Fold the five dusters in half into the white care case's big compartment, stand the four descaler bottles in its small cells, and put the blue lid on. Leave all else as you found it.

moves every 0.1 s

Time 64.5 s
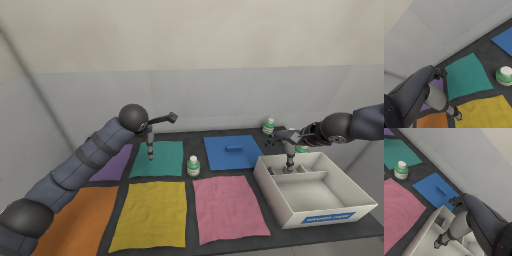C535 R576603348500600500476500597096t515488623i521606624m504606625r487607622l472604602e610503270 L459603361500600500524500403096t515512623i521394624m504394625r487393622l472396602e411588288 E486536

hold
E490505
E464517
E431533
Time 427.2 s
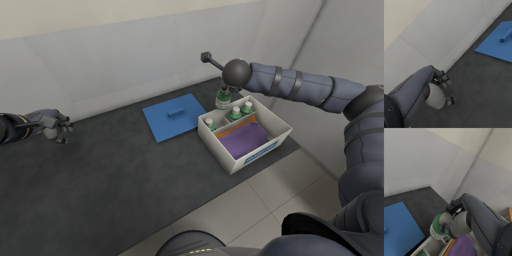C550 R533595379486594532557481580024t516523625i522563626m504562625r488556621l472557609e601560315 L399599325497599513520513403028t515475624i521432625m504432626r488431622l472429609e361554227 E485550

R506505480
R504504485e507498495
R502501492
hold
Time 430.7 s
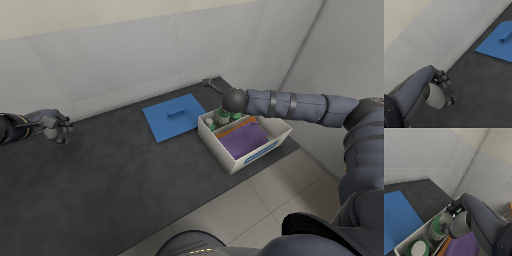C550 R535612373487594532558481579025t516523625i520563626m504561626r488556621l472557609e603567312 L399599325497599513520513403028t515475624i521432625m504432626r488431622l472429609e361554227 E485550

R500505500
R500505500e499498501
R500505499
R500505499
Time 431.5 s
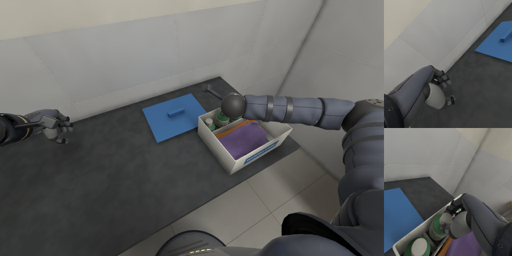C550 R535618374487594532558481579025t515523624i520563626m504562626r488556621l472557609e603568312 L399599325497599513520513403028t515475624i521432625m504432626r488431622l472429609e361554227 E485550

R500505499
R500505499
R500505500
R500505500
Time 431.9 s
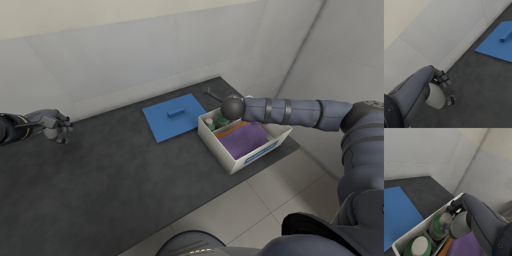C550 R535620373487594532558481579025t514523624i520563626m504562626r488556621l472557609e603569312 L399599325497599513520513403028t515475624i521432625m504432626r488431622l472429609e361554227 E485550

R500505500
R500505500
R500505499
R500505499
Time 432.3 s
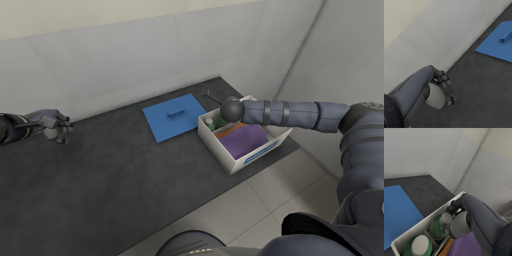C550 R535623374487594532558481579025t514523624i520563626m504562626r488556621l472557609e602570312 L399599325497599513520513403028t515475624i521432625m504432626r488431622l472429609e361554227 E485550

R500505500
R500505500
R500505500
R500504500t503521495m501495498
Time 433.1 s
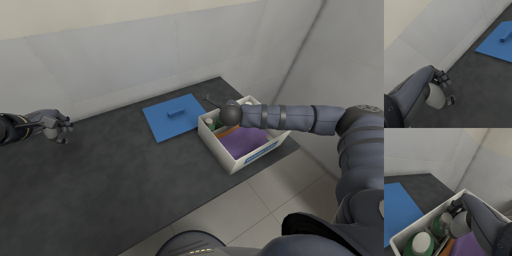C550 R535627374487594533558481579025t516523625i520563626m504562626r488556621l472557609e602572312 L399599325497599513520513403028t515475624i521432625m504432626r488431622l472429609e361554227 E485550

hold
hold
R500500500
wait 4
R500499500
hold
hold
hold
R500500500t500514497i500490497m500497499
R500501499t500503500i500498500m500499500
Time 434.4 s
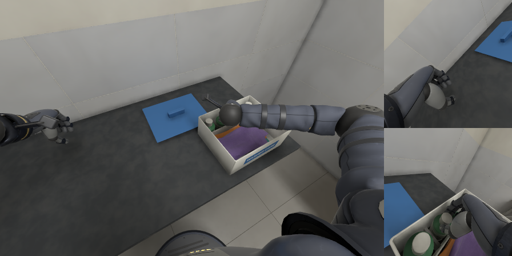C550 R535627374487594532558481579025t516522625i520563626m504562626r488556621l472557609e602572312 L399599325497599513520513403028t515475624i521432625m504432626r488431622l472429609e361554227 E485550

Rt500499500i500501500m500501500r500501500l500501500
R501502499t500498500i499502500m500503500r500503500l500503500
Rt500497499i499503499m500504499r500504500l500504500
Rt500495499i500506499m500507499r500508500l500508500
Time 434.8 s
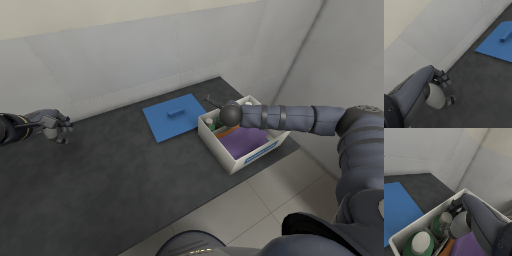C550 R535627374487594532558481579030t516520625i520566626m504565626r488558621l472560609e602572312 L399599325497599513520513403028t515475624i521432625m504432626r488431622l472429609e361554227 E485550

Rt500495500i501511499m500510500r500515500l500515500
Rt500499500i501508499m500508500
Rt499502500i501504500r500510500l501510500
Ri500499500
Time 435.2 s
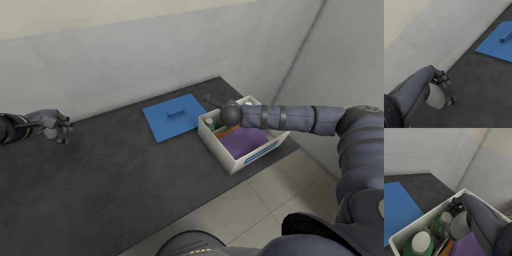C550 R535627374487594532558481579042t515517624i521575625m504574626r488573621l472574609e602572312 L399599325497599513520513403028t515475624i521432625m504432626r488431622l472429609e361554227 E485550

Rt500502500
Ri500499500l500501500
R500498500t500501500
R500495500
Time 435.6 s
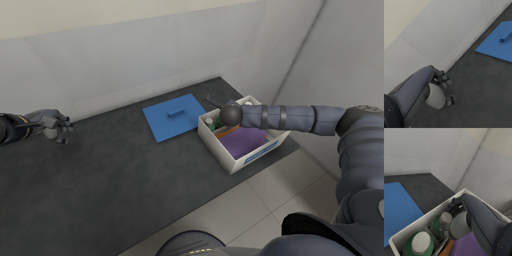C550 R535627374487594532558481579040t515519624i521574625m504574626r488574621l473576609e602572312 L399599325497599513520513403028t515475624i521432625m504432626r488431622l472429609e361554227 E485550

R500491500
R500487500
R500484500
R500481500
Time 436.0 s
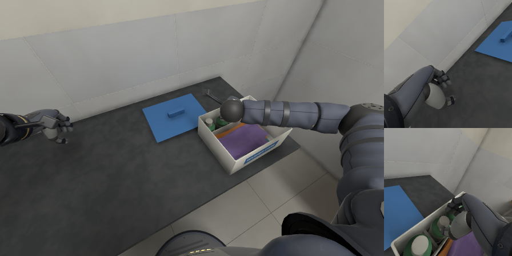C550 R535621374487594532558481579040t515519624i521574625m504574626r488574621l473576609e603570312 L399599325497599513520513403028t515475624i521432625m504432626r488431622l472429609e361554227 E485550

R500482499
R500489500
hold
hold
hold
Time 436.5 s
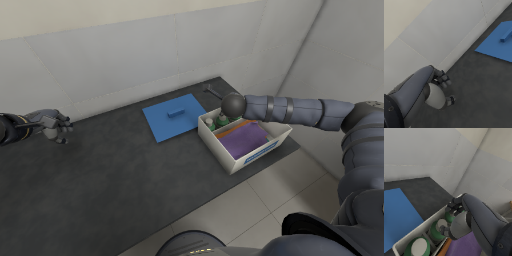C550 R535617374487594532558481579040t515519624i521574625m504574626r488574621l473576609e603569312 L399599325497599513520513403028t515475624i521432625m504432626r488431622l472429609e361554227 E485550

hold
R496494502500498500500t500499500i500501500m500501500r500501500l500501500
R491488504499497499500t500496500i500504500m500504500r500505500l500504500
R486483507498495499500l500504500
R482482509497492498500t500496500i500504500m500503500l500504500e490489510
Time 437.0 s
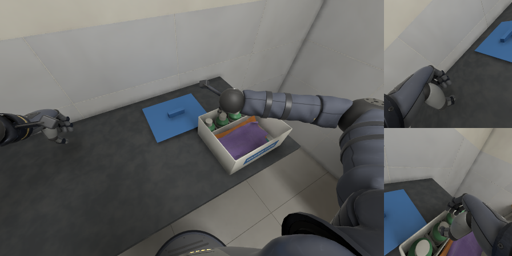C550 R533614375487594531555481581044t515517624i521576625m504577626r488577621l473579609e601568314 L399599325497599513520513403028t515475624i521432625m504432626r488431622l472429609e361554227 E485550

R477486512497489498500t500495500i500505500m500504500r500504500l500505500
R474493513496487497500t500497500i500503500l500503500
R473498513496485497500t500495500i500505500m500505500r500505500l500503500
R474500513496485497500t500497500i500503500r500503500l500503500
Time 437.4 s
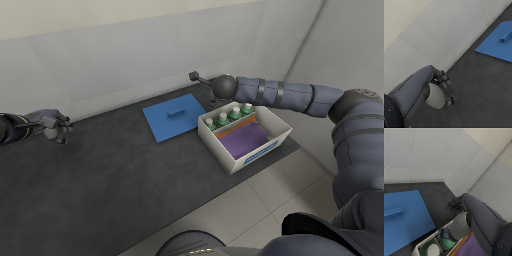C550 R521609380485596522537485591054t515512624i521581625m504581626r488582621l472584609e595565318 L399599325497599513520513403028t515475624i521432625m504432626r488431622l472429609e361554227 E485550

R475501511496485497500t500496500i500504500m500504500r500504500l500504500
R476502510497485497500t500497500i500503500l500503500
R476502510497485498500t500496500i500503500m500503500r500503500l500503500
R476503510497485497500i500503500m500503500r500503500l500503500
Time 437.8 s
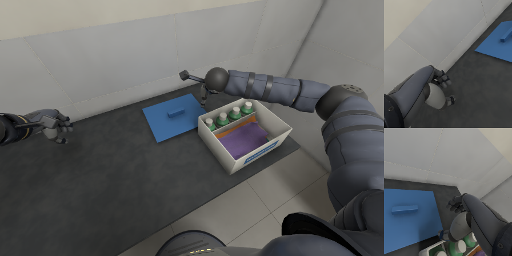C550 R511610385486598513516489598062t515508624i521586625m504585626r488586621l472589609e589564322 L399599325497599513520513403028t515475624i521432625m504432626r488431622l472429609e361554227 E485550

R476503511497485497500t500497500i500503500m500503500r500503500l501501500e482496509
R475505511497485497500t500497500i500503500m500503500r500503500l500502499e481495509
R474506511498485497500t500497500i500503500m500503500r500503500
R473509510498485496500t500496500i500503500m500503500r500503500l500504499
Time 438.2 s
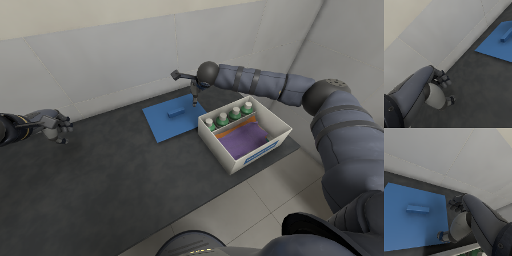C550 R500612389489599506493493599070t515505624i521589625m504589626r488590621l473589609e581563326 L399599325497599513520513403028t515475624i521432625m504432626r488431622l472429609e361554227 E485550

R472513511498485496500m500503500
R471519511499486496500t500497500i500503500m500503500r500503500l500505498
R471526511499486496500
R472529511499486495500t500498500i500502500m500502500r500503500l500502499
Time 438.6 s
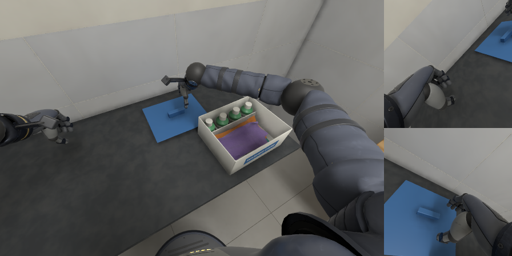C550 R488620394494600501471497596076t515501624i521593626m504592626r488593621l473594607e568566329 L399599325497599513520513403028t515475624i521432625m504432626r488431622l472429609e361554227 E485550

R476527510499487496500
R480523508500490497500i500501500l500501500
R485518505500493498500t500499500m500501500
R489512503500495499500
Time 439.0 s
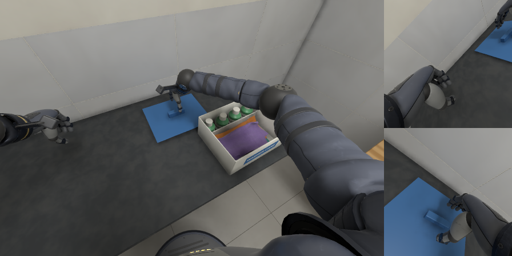C550 R479630397500600499456500590079t515500624i521594626m504594626r488595621l472596607e556570330 L399599325497599513520513403028t515475624i521432625m504432626r488431622l472429609e361554227 E485550

R495506502
R499502501501499500500
hold
hold
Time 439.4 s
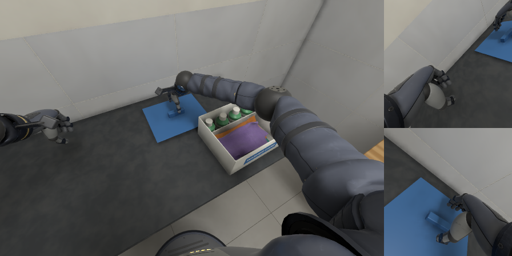C550 R478632398500600500454500589080t515499624i521594626m504594626r488595621l473595607e554571330 L399599325497599513520513403028t515475624i521432625m504432626r488431622l472429609e361554227 E485550

hold
Rt500499500i500502500m500501500r500499500
Rt500495500i501506500m501504500r500483498l501493502
Rt501491500i502509500m502508500r501455481l503467501
Rt501490499i502509499m502510500r502448456l507446480
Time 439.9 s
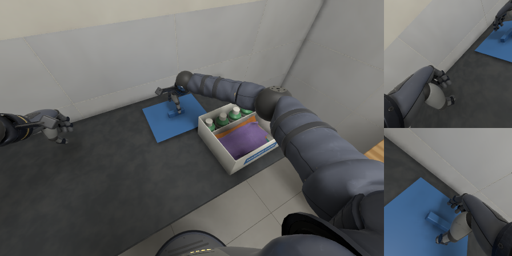C550 R478632398500600500454500589090t515494624i522600626m505598626r488575618l474584610e554571330 L399599325497599513520513403028t515475624i521432625m504432626r488431622l472429609e361554227 E485550

Rm502508500r502466450l506453456
Rt500497499r502488468l503478453
Rr501499489l500498472
Rr500500498l500501493
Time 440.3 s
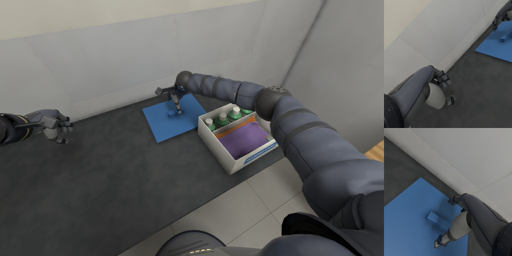C550 R478632398500600500454500589096t515488623i523605624m507606626r490540571l479539562e554571330 L399599325497599513520513403028t515475624i521432625m504432626r488431622l472429609e361554227 E485550

Rt500509501i500496501m500496499r500500495l500500497
R501502500t500510502i500489501m500489500l500500498
R502504501t500513501i500487501m500489500r500500497
R502507501t500513500i500489500m500488500
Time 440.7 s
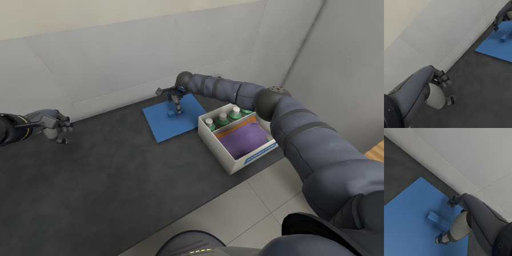C550 R478633398500600500454500589083t515498625i523595626m507597625r490540566l479539560e554571329 L399599325497599513520513403028t515475624i521432625m504432626r488431622l472429609e361554227 E485550

R501508500t500511500i500490500m500488500e499501500
R500510499t500512500i500490500m500488500e497500501
R500510500t500513500i500490500m500488500e497502500
R500510500i500490500m500489500e497506499
